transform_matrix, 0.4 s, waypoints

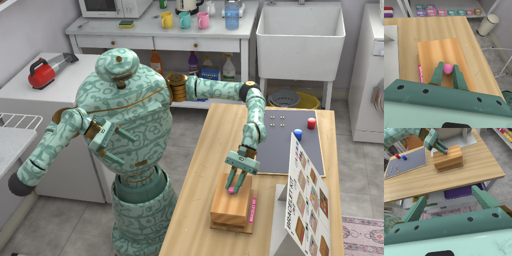R 398 -97 1101, 45 64 -62, 80 -60 -4, 110. L 628 199 971, 35 -64 -68, -88 -47 -1, 23. Base. Camera 1511 -267 2013, -74 28 -61, 42 91 -8
right matrix: 0.397 0.798 0.454 0.398 0.472 -0.602 0.644 -0.097 0.787 -0.041 -0.616 1.101; gripper: 0.110
left matrix: 0.313 -0.884 0.346 0.628 -0.608 -0.467 -0.642 0.199 0.730 -0.009 -0.684 0.971; gripper: 0.023
base: 0.000 0.000 0.000

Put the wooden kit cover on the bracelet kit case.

right matrix: 0.391 0.798 0.459 0.398 0.477 -0.602 0.640 -0.098 0.787 -0.031 -0.616 1.102
left matrix: 0.312 -0.881 0.355 0.628 -0.604 -0.473 -0.642 0.199 0.733 -0.014 -0.680 0.964; gripper: 0.000
